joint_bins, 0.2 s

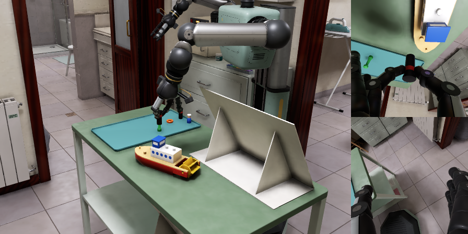R joints 84 125 -57 142 -63 11 -139, 372 -467 303, 68 4 -73, -15 -97 -20, 126, tips 0 -75 145, 23 74 147, 0 74 147, -23 74 147. L joints 113 66 -112 87 -70 21 -30, 586 408 175, 22 -31 -93, 82 58 0, 12, tips 0 16 144, 23 -87 141, 0 -14 146, -23 -78 145. Torso joints 713. Base. Camera 900 1587 654, -28 -88 -37, -95 30 1

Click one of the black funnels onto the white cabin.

128 128 128 128 128 128 128 255 128 128 128 128 128 128 128 128 128 128 128 128 133 131 114 107 130 136 113 0 128 128 128 128 128 128 128 128 128 128 128 128 128 128 128 128
